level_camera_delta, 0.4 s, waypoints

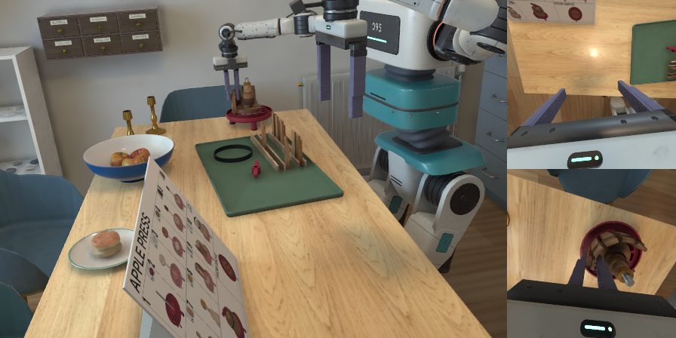R -115 517 1938, 0 100 0, 97 0 24, 23. L 158 284 971, 0 100 0, -30 0 95, 128. Base. Camera 640, -3 40 92, 100 6 0

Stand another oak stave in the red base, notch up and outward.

R505433485500489500500 L500500500 B500500500
